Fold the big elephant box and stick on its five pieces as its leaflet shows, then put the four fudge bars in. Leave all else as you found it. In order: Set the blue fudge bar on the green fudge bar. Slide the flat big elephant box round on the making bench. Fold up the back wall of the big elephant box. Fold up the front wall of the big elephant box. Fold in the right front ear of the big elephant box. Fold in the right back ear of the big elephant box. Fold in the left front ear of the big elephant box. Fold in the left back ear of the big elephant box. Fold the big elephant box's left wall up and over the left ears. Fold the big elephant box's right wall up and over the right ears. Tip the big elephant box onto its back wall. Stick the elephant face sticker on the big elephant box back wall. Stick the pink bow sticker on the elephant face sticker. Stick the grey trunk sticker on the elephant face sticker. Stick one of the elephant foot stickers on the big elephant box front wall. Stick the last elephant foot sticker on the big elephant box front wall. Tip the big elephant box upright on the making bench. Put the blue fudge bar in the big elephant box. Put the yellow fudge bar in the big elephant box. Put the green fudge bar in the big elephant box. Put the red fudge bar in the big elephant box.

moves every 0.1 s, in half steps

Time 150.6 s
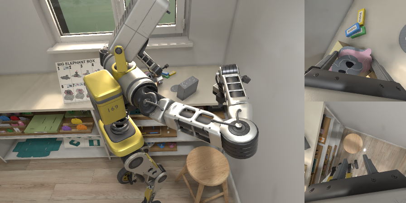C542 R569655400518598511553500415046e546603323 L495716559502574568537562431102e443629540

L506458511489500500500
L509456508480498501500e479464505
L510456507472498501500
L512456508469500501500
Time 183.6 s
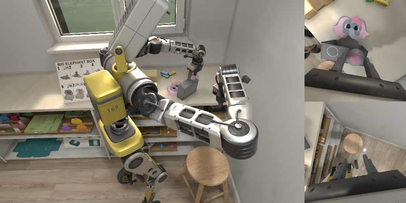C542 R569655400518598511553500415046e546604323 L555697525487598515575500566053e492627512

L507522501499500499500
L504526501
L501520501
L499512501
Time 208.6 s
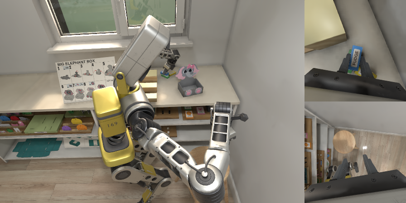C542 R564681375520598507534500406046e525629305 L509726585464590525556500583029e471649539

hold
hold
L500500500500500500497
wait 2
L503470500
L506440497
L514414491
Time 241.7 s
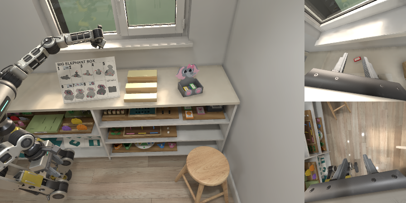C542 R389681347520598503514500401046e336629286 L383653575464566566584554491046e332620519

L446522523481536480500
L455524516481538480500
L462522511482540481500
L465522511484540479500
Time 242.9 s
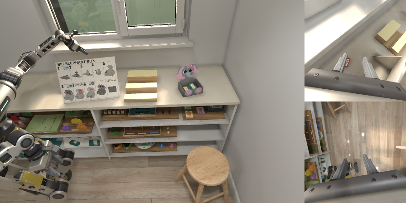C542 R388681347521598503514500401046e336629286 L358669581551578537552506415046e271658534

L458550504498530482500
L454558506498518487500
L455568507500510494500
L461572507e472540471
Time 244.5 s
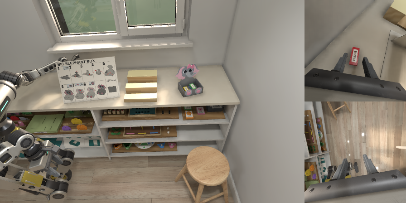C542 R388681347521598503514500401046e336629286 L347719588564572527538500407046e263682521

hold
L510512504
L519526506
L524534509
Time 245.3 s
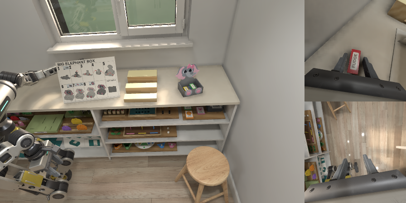C542 R388681348521598503514500401046e336629286 L354729591564572527538500407046e270683523

hold
L500500500
L500500500500500500480
L500500500
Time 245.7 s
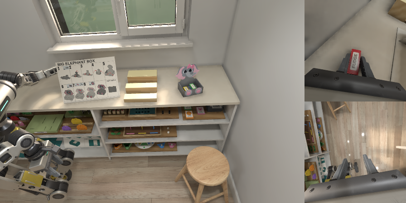C542 R388681347521598503514500401046e336629286 L354729591564572527538501407029e271684523

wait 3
L500498500500500500496
hold
hold
L500500500
L499496499
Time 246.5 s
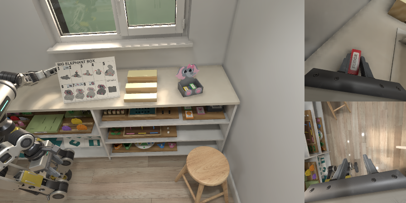C542 R388681347521598503514500401046e336629286 L354729591564572527538500407029e271684523

L491470495
L484442488
L478426482e465484497
L477422478e467488494
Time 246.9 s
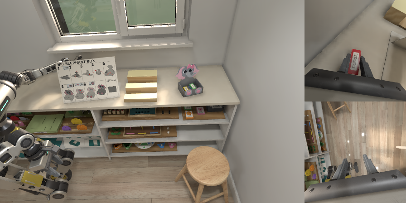C542 R388681347521598503514500401046e336629286 L351719589564572527538501407029e265681523

L479420481e472486495
L484418482e479482502
L488418486e487482505
L491418489e495480509
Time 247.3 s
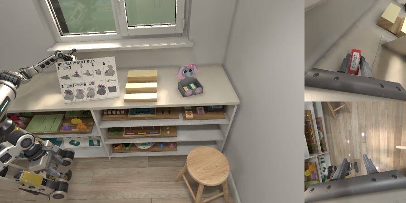C542 R388681347520598503514500401046e336629286 L347701585564572527538501407029e260677522

L497416492e502476513
L502416491e509476517
L505416494e512472519
L510416495e518470522
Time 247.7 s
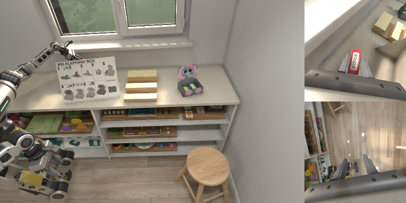C542 R388681347520598503514500401046e336629286 L347683583564572527538500407029e261672526

L514418497e522466523
L518418495e526462524
L522420496499496501500e529456524
L528420496499490501500e534448526
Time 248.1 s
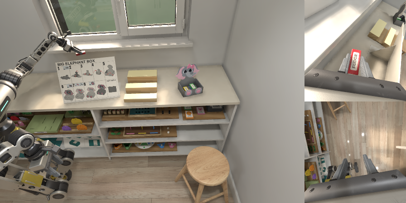C542 R388681348521598503514500401046e336629286 L350668582564572527538500407029e267664531

L535424497497476503500e538444524
L538430497496464504500
L544436497496456504500
L548446495497452506500
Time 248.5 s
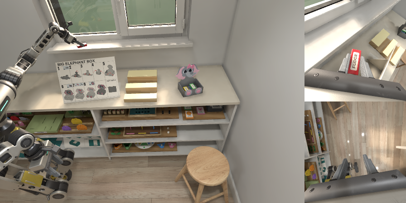C542 R388681348521598503514500401046e336629286 L359651581554575539559499419029e276651536

L551456492499450504500
L553466489500450503500
L558476488500450500500
L562484486501450499500
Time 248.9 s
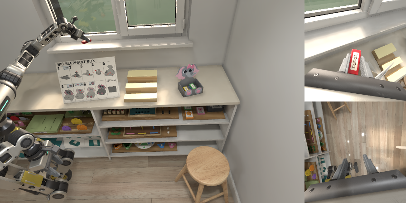C542 R388681347521598503514500401046e336629286 L369643580537576553582501442029e289635537

L564494481506452497500
L567502478508454497500
L566512476508458497500e589452471
L560516476506464497500
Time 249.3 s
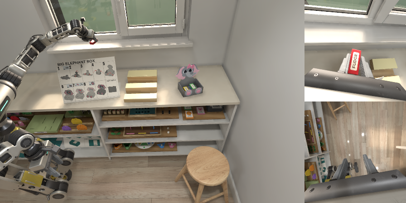C542 R388681347521598503514500401046e336629286 L385643575515573567597501477029e308624532

L536510484504480496500
L514504494501494499500
hold
hold
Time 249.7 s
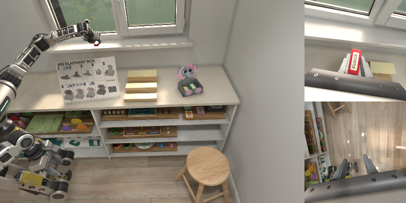C542 R388681347521598503514500401046e336629286 L389645573509572569599500486029e314622530

hold
B502500499
B507500498
L500500500 B515500497
B523500495
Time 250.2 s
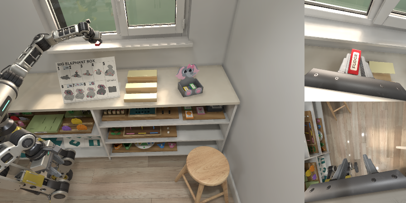C542 R391681347521598503514500401046e338629287 L393644573510572569599500486029e318622530

B530500492
B537500490
B544499489
B550499487
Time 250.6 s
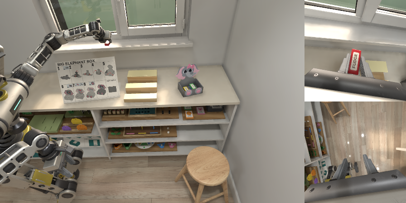C542 R402681347521598502512500401046e350629287 L409644572512572569599500483029e336622531

B555499486
B560499485
B564499484
B568499482
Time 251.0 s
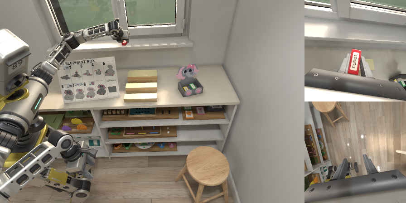C542 R426681344521598501507500400046e370629287 L445645569515572568598500479029e367622531

B570499481
B572499481
B573499482
B573499482
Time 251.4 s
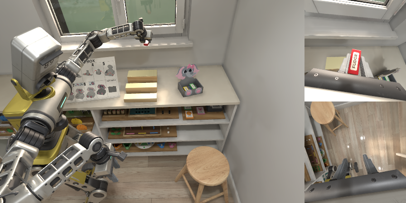C542 R453681340521598500501500400046e394629286 L484645564518572567596500473029e404622530

B572499482
B570499482
B568499482
B565499483
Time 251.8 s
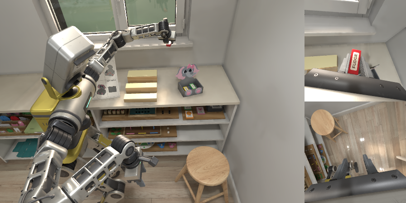C542 R480681335521598499496500400046e417629284 L522645556522572566595500468029e440622527

B560499484
B555499486
B550499487
B545499489
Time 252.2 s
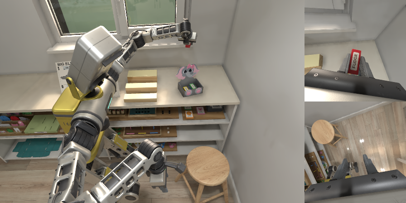C542 R500681329521598498491500400046e436629281 L553645548525572565593500464029e470622523

B538500490
B531500492
B523500494
B516500496
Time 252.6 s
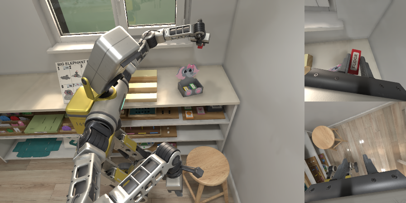C542 R512681325520598498489500401046e446629279 L570645544526572564592500462029e486622520

B508500498
hold
hold
L490524490500494500500
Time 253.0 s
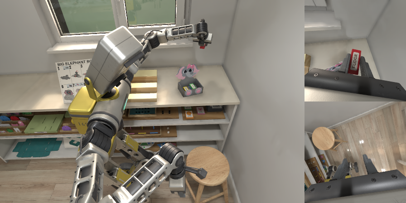C542 R514681325521598498489500401046e448629279 L572645543527572564592500461029e489622520

L482554481497488500500
L472574483497480500500
L464580489497476500500
L463584490497472503500
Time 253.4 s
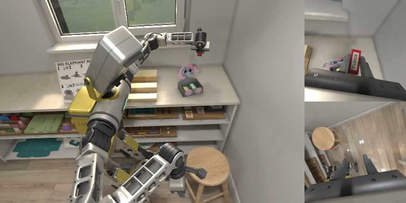C542 R514681325521598498489500401046e448629279 L567658540518573566596500474029e488626522

L464586489497470503500
L467584483497468500500
L468584479499468499500e514516494
L469584477500470500500
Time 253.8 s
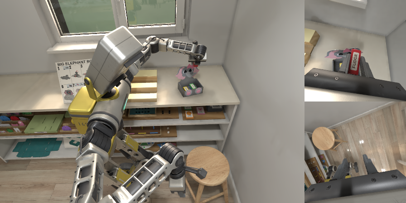C542 R514681325521598498489500401046e448629279 L560677536503574568600500496029e490631522

L469584477501470501500
L469584477501470501500
L468582479503472500500
L464582486503476500500
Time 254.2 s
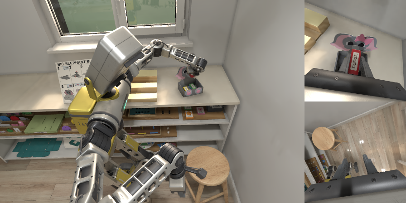C542 R514681325521598498489500401046e448629279 L553695531488572568598500518029e495636519

L466582493503482500500
L473572502500490500500
L483556506
L492532506e500506500
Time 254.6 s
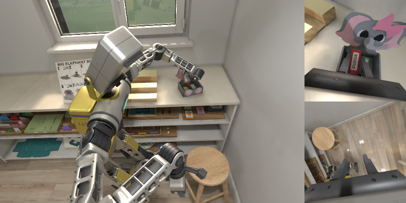C542 R514681325521598498489500401046e448629279 L547710531482572567596500526029e496642519

Le501498499
hold
hold
hold
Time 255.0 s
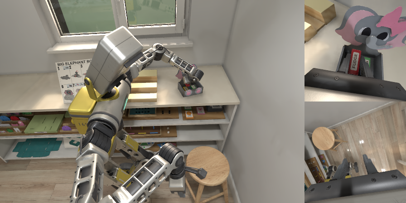C542 R514681325521598498489500401046e448629279 L547711532482572567597500526029e496642519

hold
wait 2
L500518500
L503536500
L503548500
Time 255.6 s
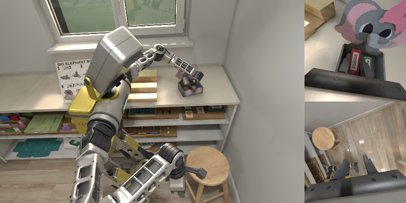C542 R514681325521598498489500401046e448629279 L547714532482572567596500526029e497643518

L503548500
L500542500
L501532499
L500518500
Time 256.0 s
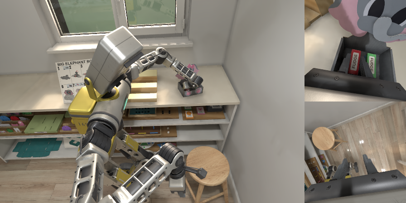C542 R514681325521598498489500401046e448629279 L547724532482572567597500526029e499647516

L500506500500500500510
hold
hold
hold
L499498499
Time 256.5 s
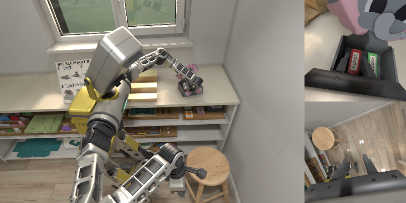C542 R514681325521598498489500401046e448629279 L547725531482572567597500526039e499648515

hold
hold
hold
L500472500
L501442499
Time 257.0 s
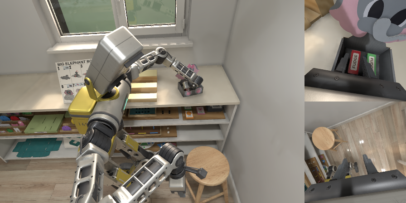C542 R514681325521598498489500401046e448629279 L547721531482572567597500526039e499647516

L506422484
L511420464500500500526e503466497
L516440439e522472479
L521466421500498500537
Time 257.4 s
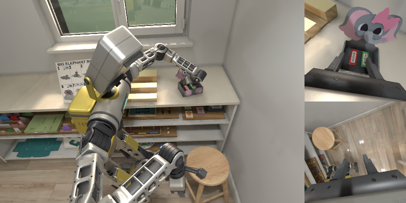C542 R514681325521598498489500401046e448629279 L549707524482572567597500526065e499640516

L521484421
L517488437
L509492464
hold
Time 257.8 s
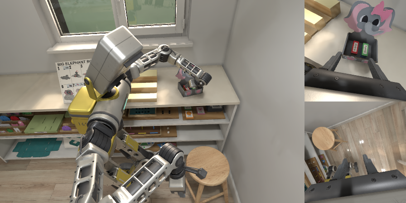C542 R514681325521598498489500401046e448629279 L553704511481572567596500527081e505640509

hold
hold
hold
hold
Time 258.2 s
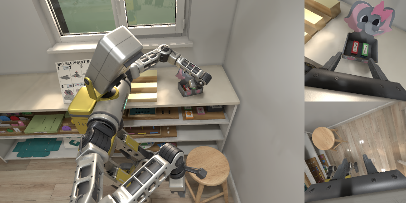C542 R514681325521598498489500401046e448629279 L553704511481572567596500527081e505640509

hold
hold
hold
hold
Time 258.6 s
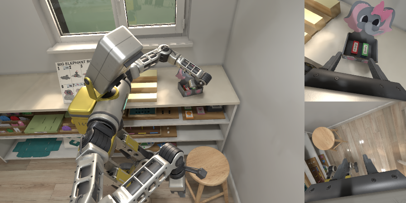C542 R514681325521598498489500401046e448629279 L553704511481572567596500527081e505640509

done
